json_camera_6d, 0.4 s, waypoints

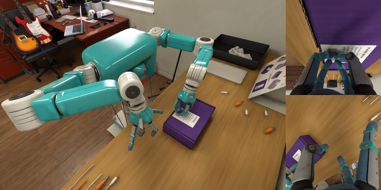R 17 138 532, 25 77 59, -72 -26 64, 35, tips 0 -25 123, 92 0 112, 0 23 123, -96 0 108. L 193 85 704, -18 85 50, 98 11 17, 10, tips 0 10 121, 11 0 122, 0 -14 123, -13 0 123. Base. Camera 672, -6 -68 -73
{"right": {"position": [0.017, 0.138, 0.532], "rotation": [-0.645, 0.589, -0.487, -0.722, -0.259, 0.642], "gripper": 0.035, "thumb": [0.000, -0.025, 0.123], "index": [0.092, 0.000, 0.112], "middle": [0.000, 0.023, 0.123], "ring": [-0.096, 0.000, 0.108]}, "left": {"position": [0.193, 0.085, 0.704], "rotation": [-0.089, -0.523, 0.848, 0.980, 0.107, 0.169], "gripper": 0.010, "thumb": [0.000, 0.010, 0.121], "index": [0.011, 0.000, 0.122], "middle": [0.000, -0.014, 0.123], "ring": [-0.013, 0.000, 0.123]}, "base": [0.000, 0.000, 0.000]}

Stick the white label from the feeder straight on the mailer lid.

{"right": {"position": [0.018, 0.138, 0.531], "rotation": [-0.645, 0.589, -0.487, -0.722, -0.259, 0.642], "gripper": 0.114, "thumb": [0.000, -0.067, 0.123], "index": [0.095, 0.000, 0.109], "middle": [0.000, 0.067, 0.123], "ring": [-0.096, 0.000, 0.108]}, "left": {"position": [0.194, 0.074, 0.691], "rotation": [-0.090, -0.527, 0.845, 0.979, 0.107, 0.171], "gripper": 0.024, "thumb": [0.000, 0.021, 0.126], "index": [0.017, 0.000, 0.125], "middle": [0.000, -0.014, 0.124], "ring": [-0.014, 0.000, 0.124]}, "base": [0.000, 0.000, 0.000]}
